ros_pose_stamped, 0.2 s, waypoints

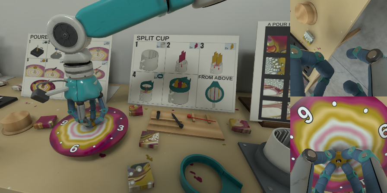R 491 -99 922, -1 0 -100, 86 -50 -1, 18, tips 0 -15 122, 16 0 122, 0 16 122, -16 0 122. L 481 203 1005, 50 -9 -86, -74 -57 -36, 32, tips 0 26 122, 19 0 91, 0 -20 123, -19 0 91. Base. Head -34 27. Camera 153 -51 1152, 74 -49 -45, -55 -83 0
right_pose: {position: {x: 0.4908, y: -0.0987, z: 0.9220}, orientation: {x: -0.867, y: -0.498, z: 0.006, w: 0.004}}
right_gripper: {position: 0.0176}
right_thumb: {thumb_x: 0.0000, thumb_y: -0.0154, thumb_z: 0.1220}
right_index: {index_x: 0.0155, index_y: 0.0000, index_z: 0.1222}
right_middle: {middle_x: 0.0000, middle_y: 0.0156, middle_z: 0.1223}
right_ring: {ring_x: -0.0155, ring_y: 0.0000, ring_z: 0.1224}
left_pose: {position: {x: 0.4809, y: 0.2028, z: 1.0048}, orientation: {x: -0.851, y: 0.456, z: -0.248, w: 0.080}}
left_gripper: {position: 0.0324}
left_thumb: {thumb_x: 0.0000, thumb_y: 0.0259, thumb_z: 0.1222}
left_index: {index_x: 0.0194, index_y: 0.0000, index_z: 0.0910}
left_middle: {middle_x: 0.0000, middle_y: -0.0199, middle_z: 0.1229}
left_ring: {ring_x: -0.0194, ring_y: 0.0000, ring_z: 0.0910}
base: {forward: 0.0000, left: 0.0000, turn_left: 0.000}
head: {pan: -0.585, tilt: 0.471}

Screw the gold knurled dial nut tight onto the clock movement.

right_pose: {position: {x: 0.4907, y: -0.0992, z: 0.9222}, orientation: {x: -0.996, y: -0.093, z: 0.007, w: 0.001}}
right_gripper: {position: 0.0027}
right_thumb: {thumb_x: 0.0000, thumb_y: -0.0006, thumb_z: 0.1135}
right_index: {index_x: -0.0063, index_y: -0.0010, index_z: 0.1094}
right_middle: {middle_x: 0.0010, middle_y: -0.0055, middle_z: 0.1093}
right_ring: {ring_x: 0.0037, ring_y: -0.0010, ring_z: 0.1121}
left_pose: {position: {x: 0.4803, y: 0.2026, z: 1.0055}, orientation: {x: -0.853, y: 0.452, z: -0.249, w: 0.076}}
left_gripper: {position: 0.0312}
left_thumb: {thumb_x: 0.0000, thumb_y: 0.0249, thumb_z: 0.1215}
left_index: {index_x: 0.0189, index_y: 0.0000, index_z: 0.0921}
left_middle: {middle_x: 0.0000, middle_y: -0.0198, middle_z: 0.1224}
left_ring: {ring_x: -0.0189, ring_y: 0.0000, ring_z: 0.0921}
base: {forward: -0.0001, left: -0.0001, turn_left: 0.001}
head: {pan: -0.584, tilt: 0.471}
